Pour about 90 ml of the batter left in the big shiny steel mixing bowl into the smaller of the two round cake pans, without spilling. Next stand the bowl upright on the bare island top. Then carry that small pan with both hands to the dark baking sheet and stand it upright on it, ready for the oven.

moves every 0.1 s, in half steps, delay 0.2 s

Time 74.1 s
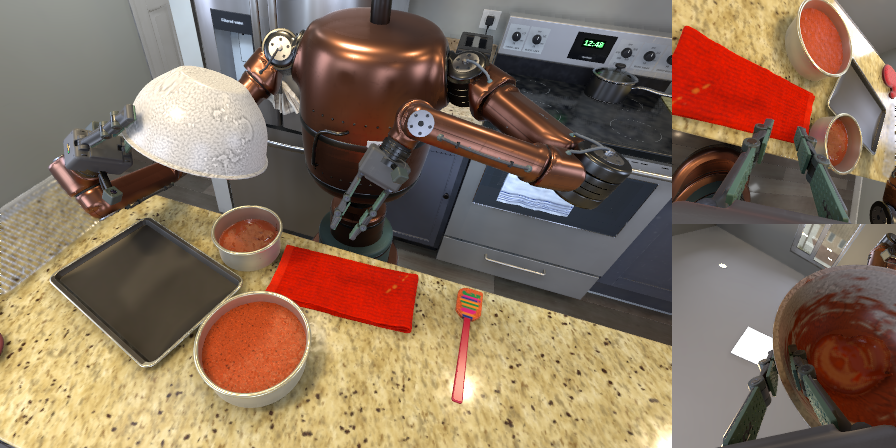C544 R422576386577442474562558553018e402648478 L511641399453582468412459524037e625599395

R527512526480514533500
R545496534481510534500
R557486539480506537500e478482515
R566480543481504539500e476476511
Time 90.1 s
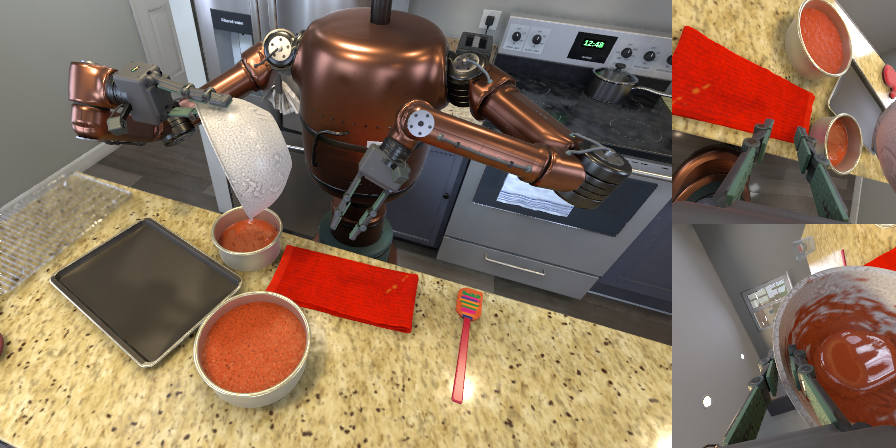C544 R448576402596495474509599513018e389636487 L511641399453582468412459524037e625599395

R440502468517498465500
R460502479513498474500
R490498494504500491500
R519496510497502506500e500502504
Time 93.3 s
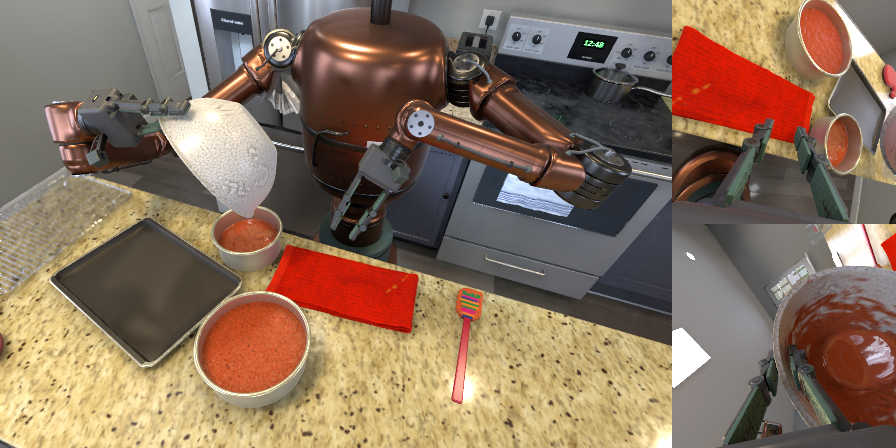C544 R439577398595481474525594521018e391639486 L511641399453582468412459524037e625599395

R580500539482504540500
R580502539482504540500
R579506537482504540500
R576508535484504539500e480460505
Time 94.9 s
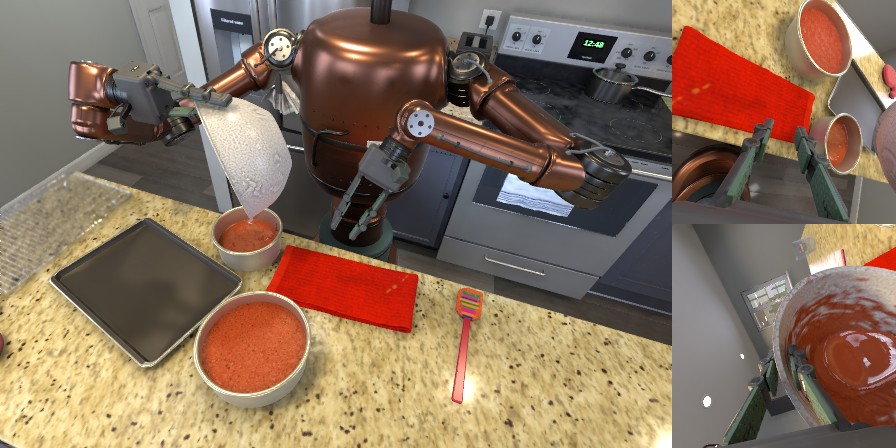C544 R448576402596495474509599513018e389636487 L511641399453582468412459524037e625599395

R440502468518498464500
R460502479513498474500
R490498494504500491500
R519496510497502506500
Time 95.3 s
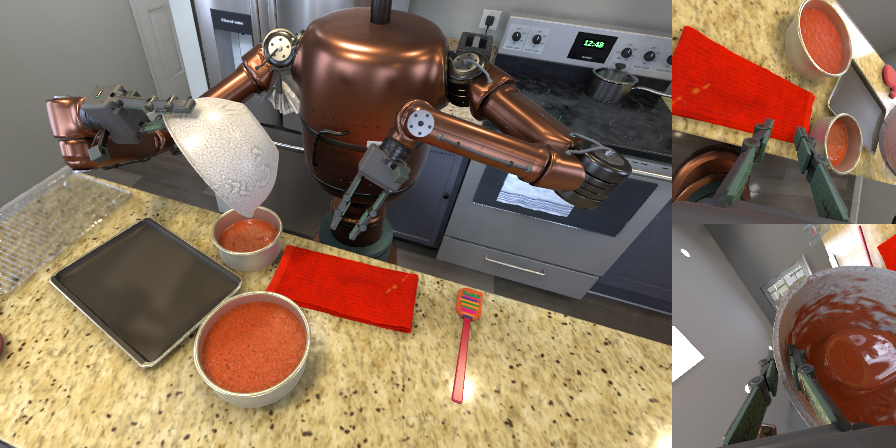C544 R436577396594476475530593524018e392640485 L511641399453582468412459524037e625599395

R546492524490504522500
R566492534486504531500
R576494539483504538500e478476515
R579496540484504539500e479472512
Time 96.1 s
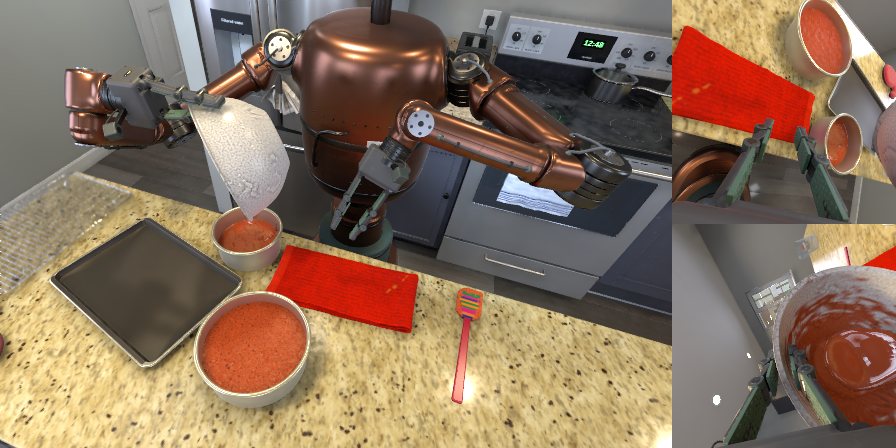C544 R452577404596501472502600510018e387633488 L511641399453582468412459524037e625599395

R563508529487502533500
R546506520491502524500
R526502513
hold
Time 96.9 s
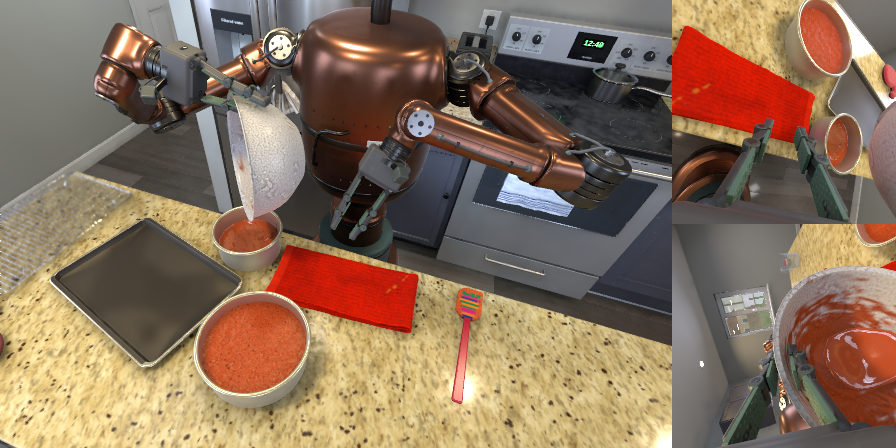C544 R466579410592522468477597499018e383625490 L511641399453582468412459524037e625599395

R501498502500500500500
hold
hold
hold
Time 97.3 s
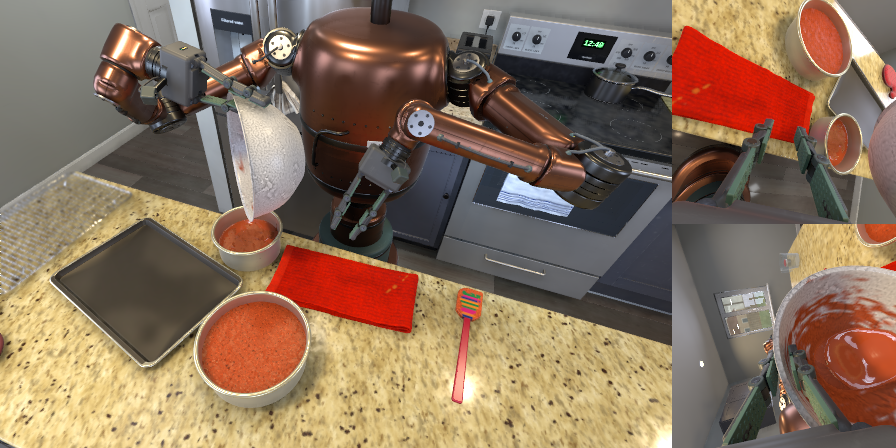C544 R466579410592522468477597499018e383625489 L511641399453582468412459524037e625599395

hold
hold
hold
R498498501501500497500
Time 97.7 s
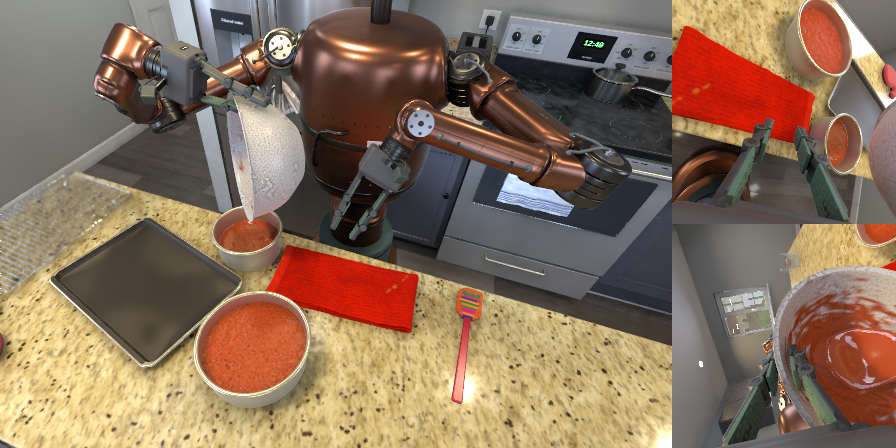C544 R466579410592522468476597499018e383625489 L511641399453582468412459524037e625599395

R491496496503500494500
R479494491506498487500
R461490484510498478500
R443488477514496469500
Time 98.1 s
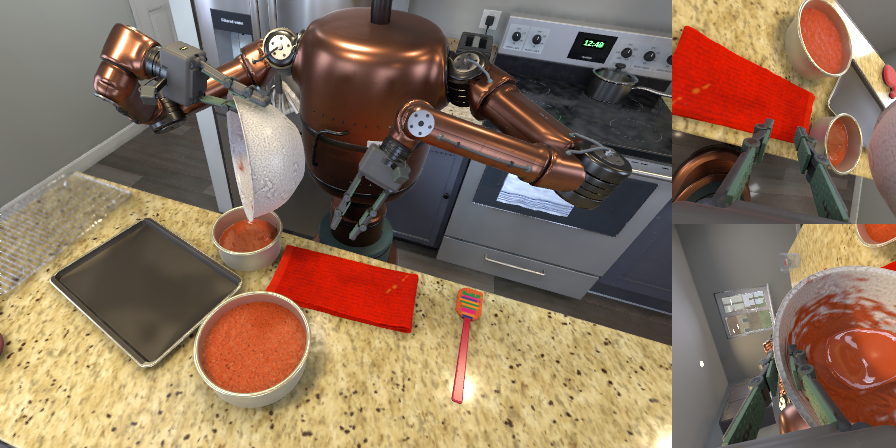C544 R465579410592521468478598499018e383626490 L511641399453582468412459524037e625599395

R429486469516496461500
R423488466519496457500
R421492463518496455500
R421496463520496454500
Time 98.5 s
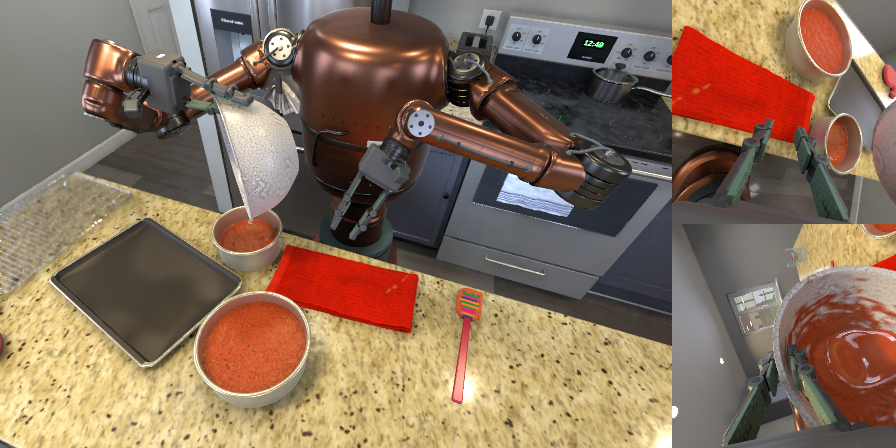C544 R456577406596507472494600507018e386632489 L511641399453582468412459524037e625599395

R421500463521496456500
R421504460522496455500
R423508459522496455500
R425510458522496455500
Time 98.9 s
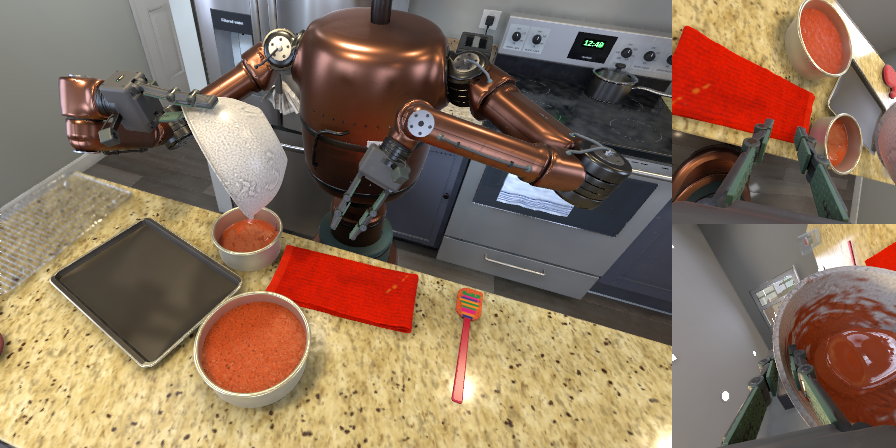C544 R444576401596489474516597516018e390637487 L511641399453582468412459524037e625599395

R428514459522496455500
R432516458522496455500
R439516462524496454500e537538481
R447510464522494455500e537538481
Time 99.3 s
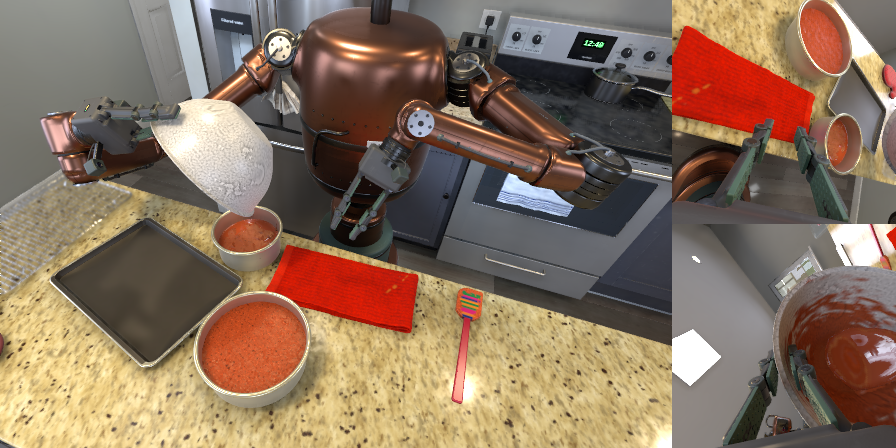C544 R430579393591467474540587530018e395643483 L511641399453582468412459524037e625599395

R456500468521494453500
R467490471519492452500
R478478474519492452500
R485472478516490452500
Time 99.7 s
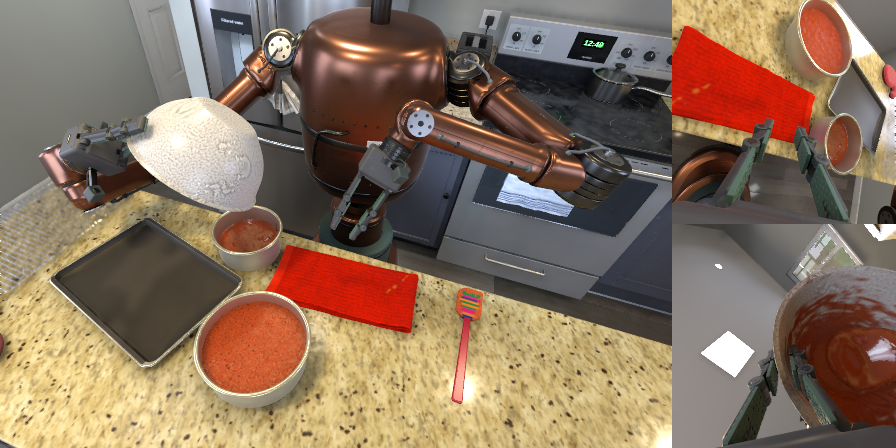C544 R422581388583451473556573540018e399647480 L511641399453582468412459524037e625599395

R491466480516490452500
R492466482514490453500
R492466482514490453500
R492466482514490453500
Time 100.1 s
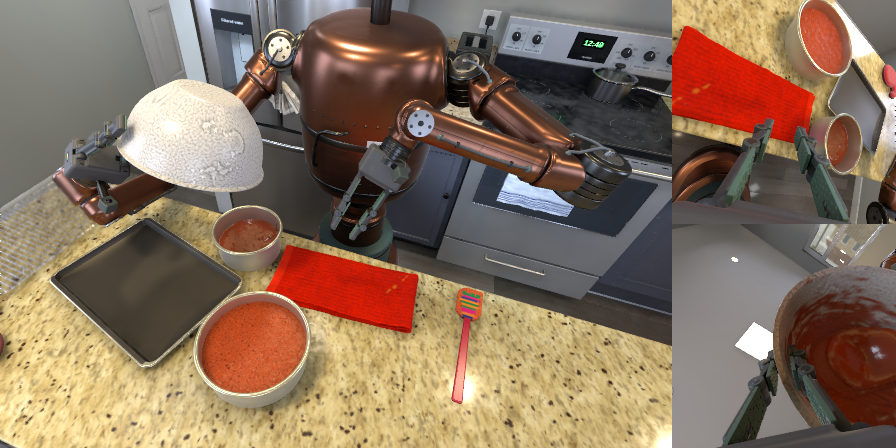C544 R418577383567431471572549550018e408654477 L511641399453582468412459524037e625599395

R492468482515490454500
R493470483515490457500
R494476485512492465500
R497480490509494472500
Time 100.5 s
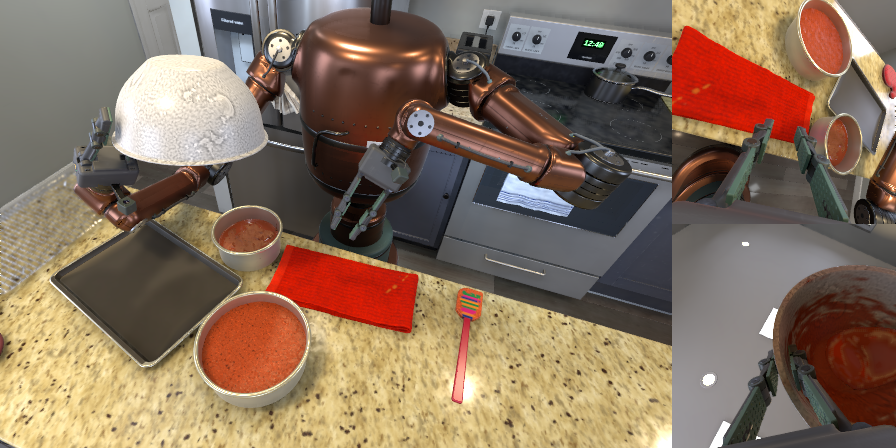C544 R417572380551420469578529556018e414659476 L511641399453582468412459524037e625599395

R500488493507496484500
R506496494508494491500
R511502491511490496500
R516508488517486497500
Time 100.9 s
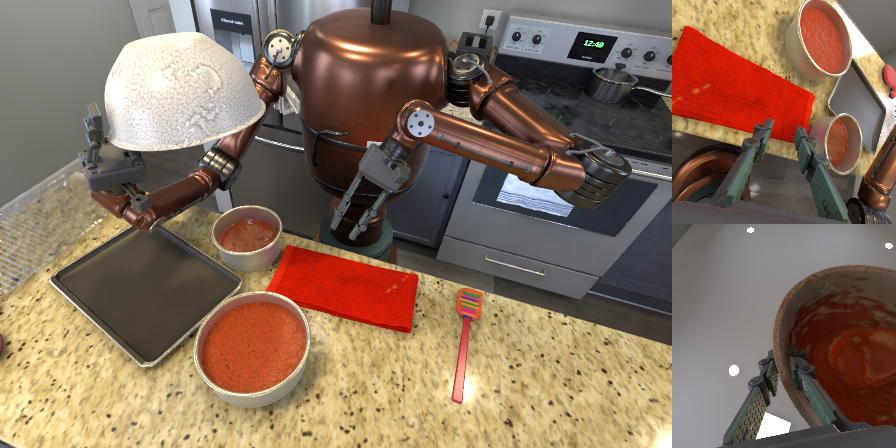C544 R416569378539414467579512560018e420662475 L511641399453582468412459524037e625599395

R522514485521480500500
R528520484526476501500
R534524483529470502500
R538528483533466502500
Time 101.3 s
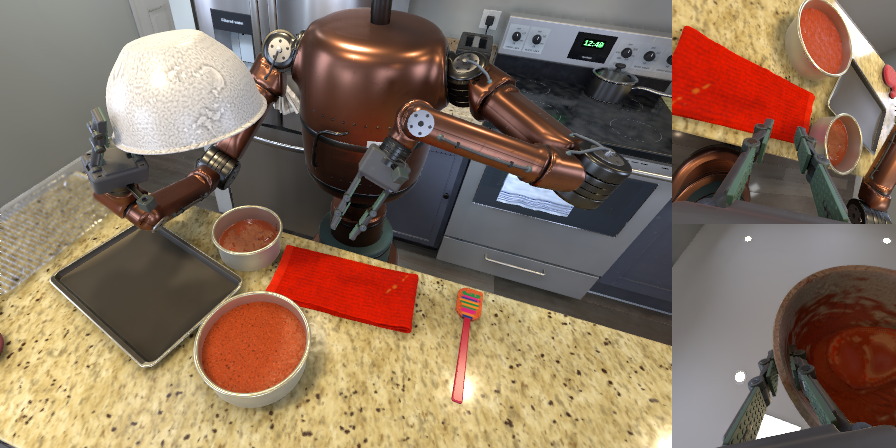C544 R418570376541416464574508566018e418662476 L511641399453582468412459524037e625599395

R542530485534464503500
R544532488534464503500
R544532493534464503500
R542532497534464503500e462472517
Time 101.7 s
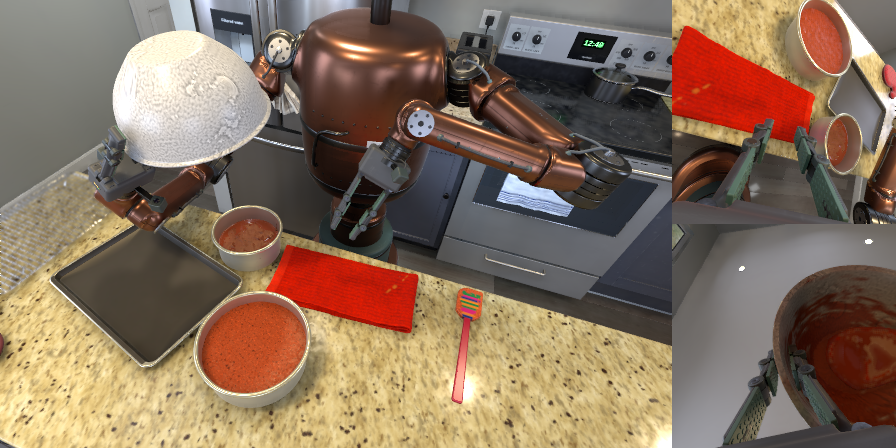C544 R425576373551424459559496581018e410658480 L511641399453582468412459524037e625599395

R539532500533466504500
R536530502530468504500
R532524503527474503500
R525518504522478501500
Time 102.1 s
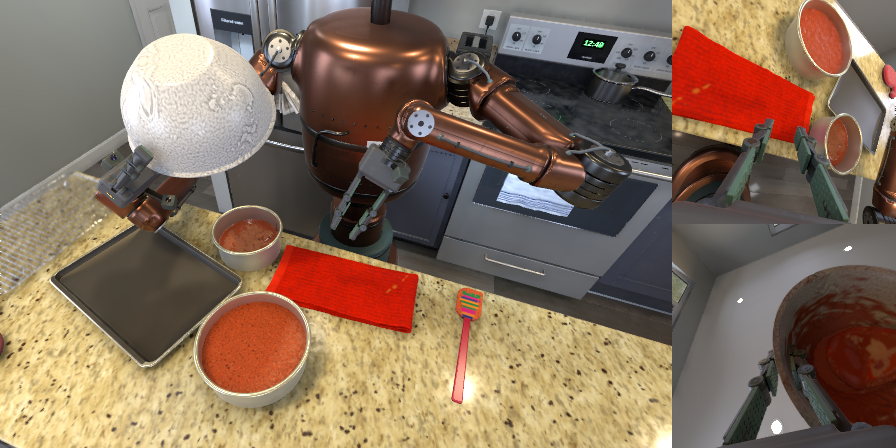C544 R432581373561433458542482589018e404654483 L511641399453582468412459524037e625599395

R519512505517484502500
R514508504512488500500
R505502501507496500500
R500494500502502499500
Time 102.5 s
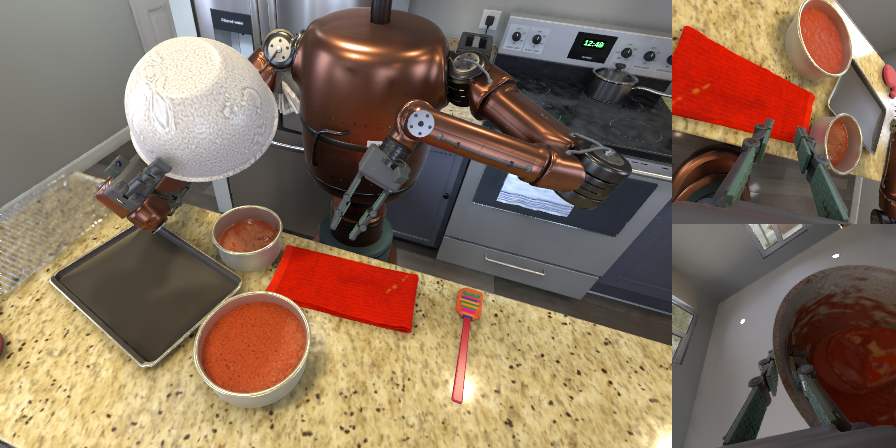C544 R436585373567438459531473591018e401651484 L511641399453582468412459524037e625599395

R492488498495510499500
R485482497489514497500
R476476495485520497500
R470472496481526495500
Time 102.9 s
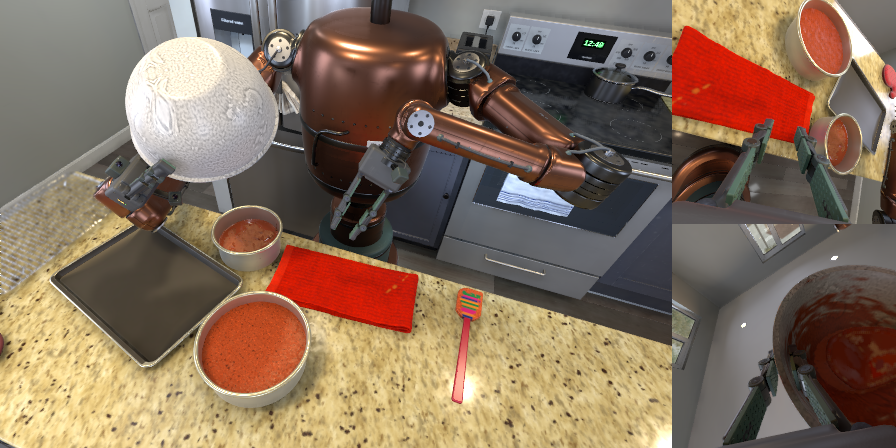C544 R435585373567438459532474591018e402651484 L511641399453582468412459524037e625599395

R467468498478530494500
R462464501474534492500
R461460504473536493500
R457460506472536491500
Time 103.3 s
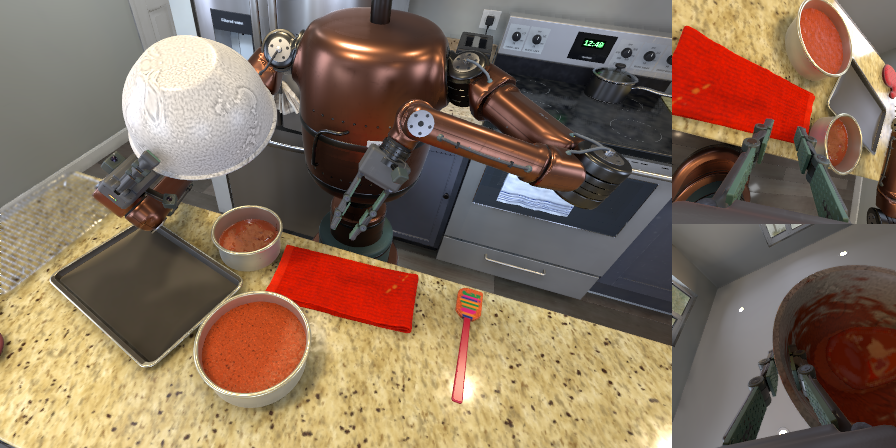C544 R430580373560432458545485588018e406655482 L511641399453582468412459524037e625599395

R458462511473536493500
R461464516473536493500
R464466518473534493500
R467470519474532492500
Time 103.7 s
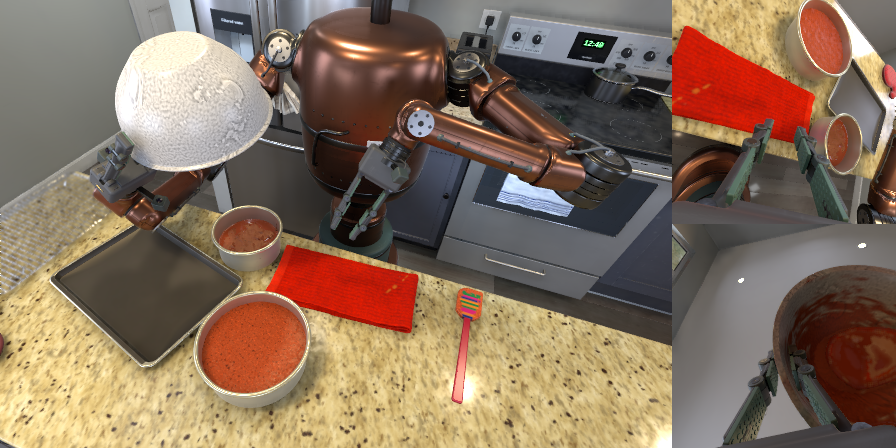C544 R424575374550423460562499578018e413659479 L511641399453582468412459524037e625599395

R472474519477526492500
R477478516483522494500
R484482512490516494500
R489486509494510494500
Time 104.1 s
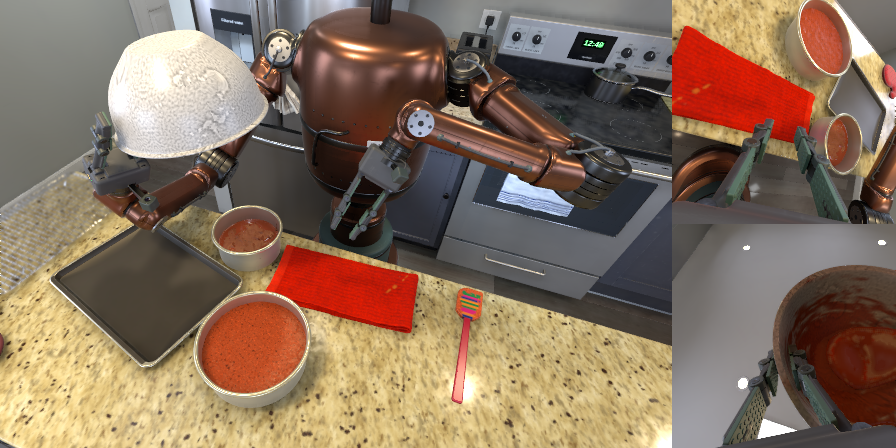C544 R418570377541416464575509566018e419662476 L511641399453582468412459524037e625599395

R496492505498506497500
hold
R500496500
R500496500502500496500
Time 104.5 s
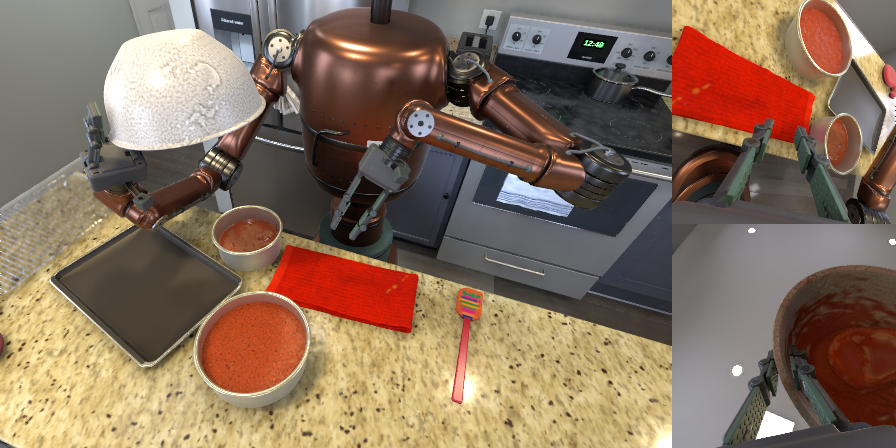C544 R416569378538414466579511560018e420662475 L511641399453582468412459524037e625599395

hold
hold
hold
R500496500502500496500
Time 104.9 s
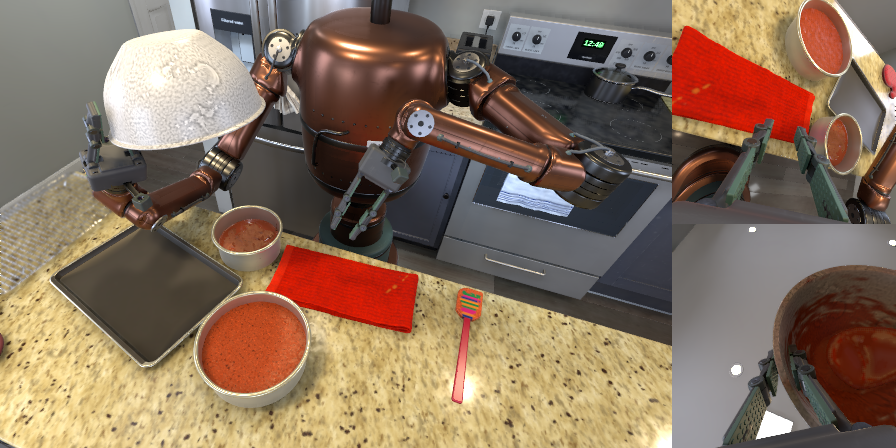C544 R416569378538414466579511560018e421662475 L511641399453582468412459524037e625599395

hold
hold
hold
hold
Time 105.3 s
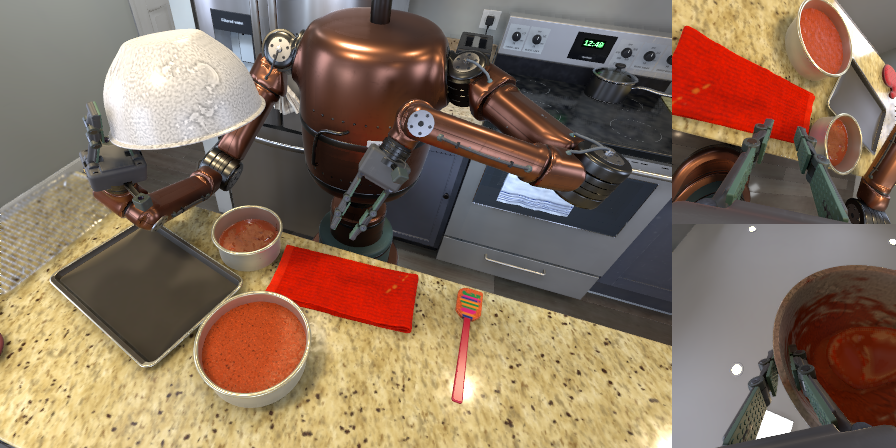C544 R416569378538414466579511560018e421662475 L511641399453582468412459524037e625599395

R503498498505498497500
R507500496506496499500
R512506493511490498500
R517510490515484498500
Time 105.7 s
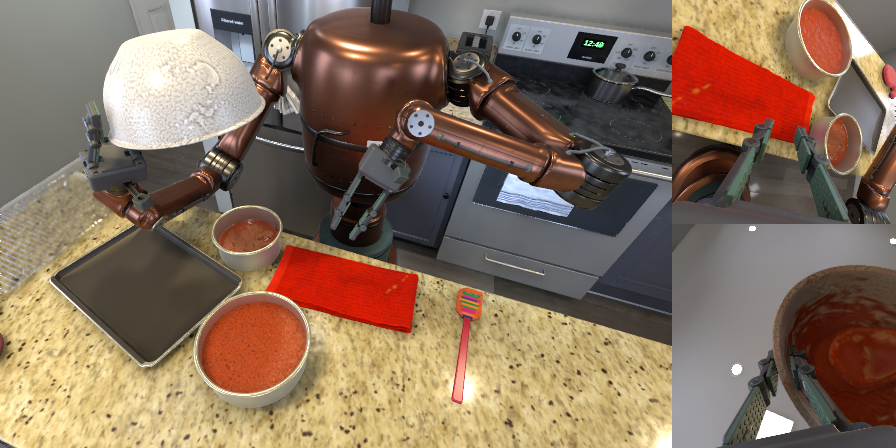C544 R416568378538414466579511560018e421662475 L511641399453582468412459524037e625599395

R522514485521478500500
R528518484525474499500
R534524483529472502500
R538528483532468503500
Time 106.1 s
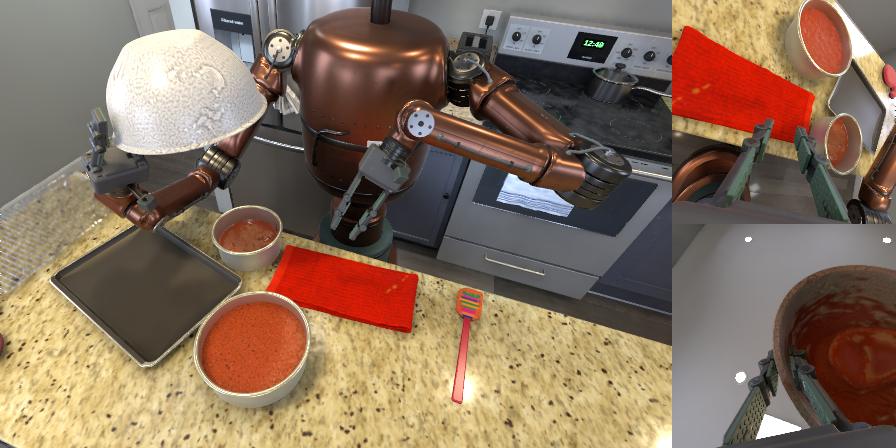C544 R419571376542417464573507568018e417661477 L511641399453582468412459524037e625599395

R540530486534466503500
R542532489534462503500
R542534492534462503500e458474519
R544534496534464503500e461474516
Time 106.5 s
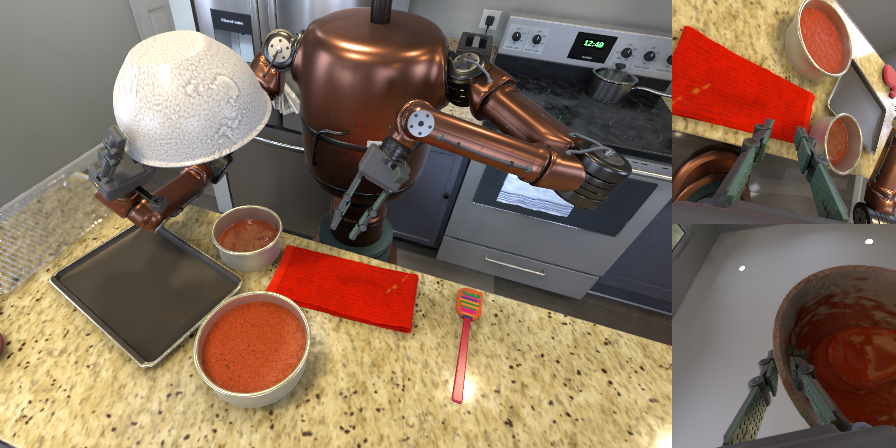C544 R425576373551424459559496581018e410658481 L511641399453582468412459524037e625599395

R540532498533466504500
R538530501532470503500
R531524505527474503500
R526518506522478501500
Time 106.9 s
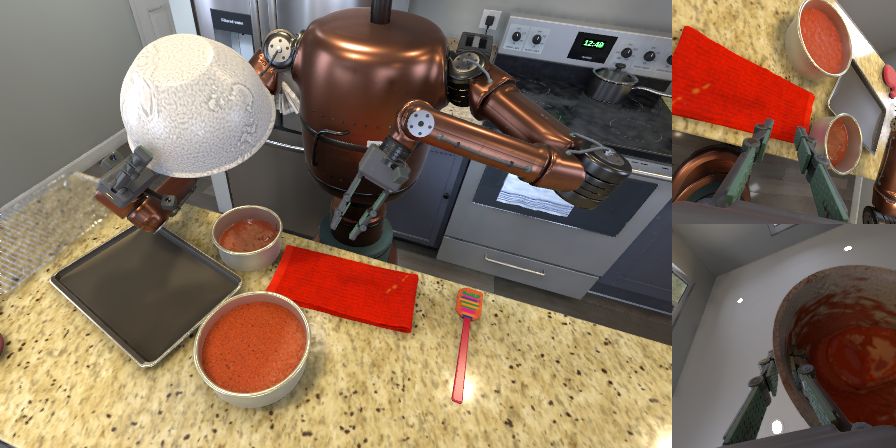C544 R432582372561433458542482589018e404654483 L511641399453582468412459524037e625599395

R519512505517484502500
R514508504512488500500
R505502501507496500500
R498494501500502500500
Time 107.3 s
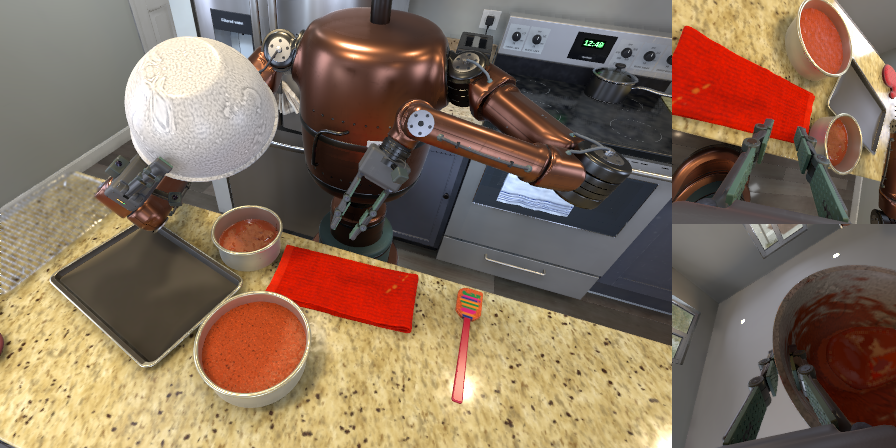C544 R436585373567438459531473591018e401651485 L511641399453582468412459524037e625599395

R492488498495510499500
R485482497489514497500
R479476496486520496500
R470472496481526495500
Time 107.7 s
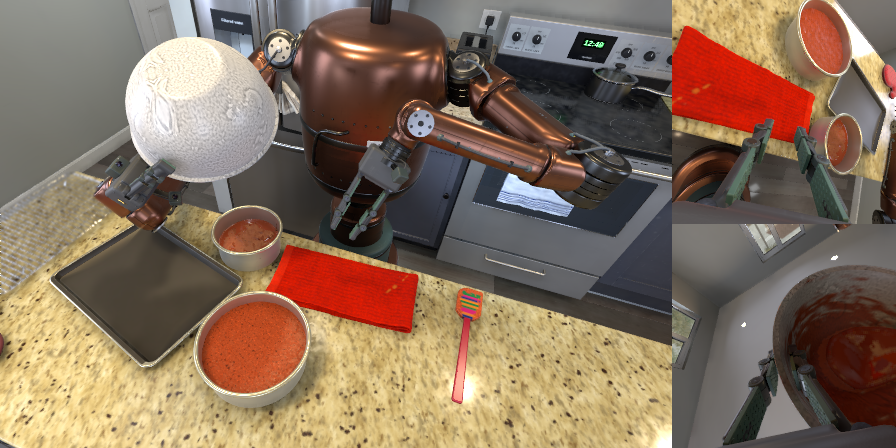C544 R435585373567438459532474591018e401651484 L511641399453582468412459524037e625599395

R467468498478530494500
R462464501473534493500
R460460502473536493500
R457460506470536492500
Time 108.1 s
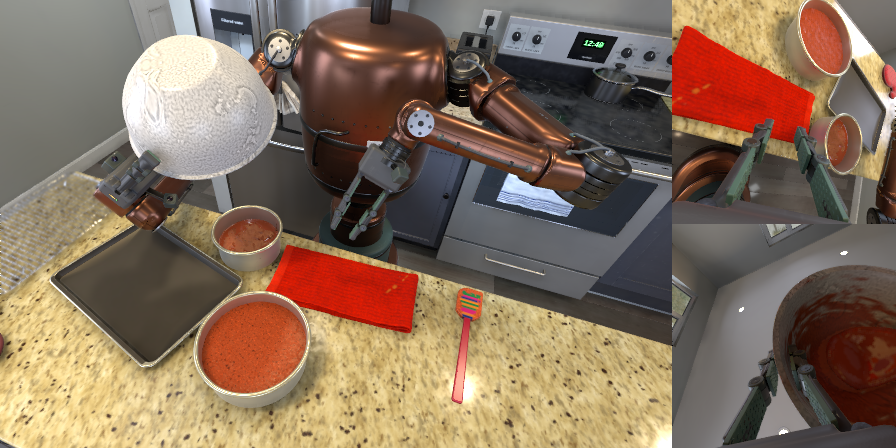C544 R431581373560432458545485588018e406655482 L511641399453582468412459524037e625599395

R458460511471536494500
R461464516473536493500
R463466516474534492500
R467470519476530491500
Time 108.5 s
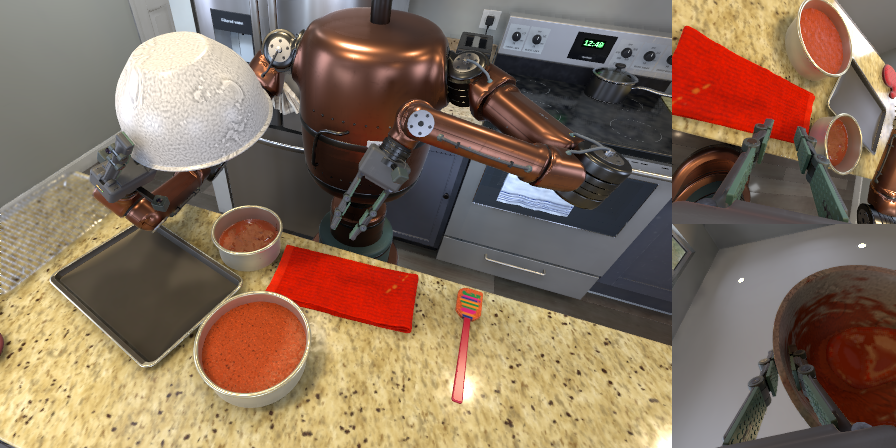C544 R424574374550423460562500578018e413659479 L511641399453582468412459524037e625599395

R472474519477526492500
R477478516483522494500
R484484512488516495500
R489486509494510494500
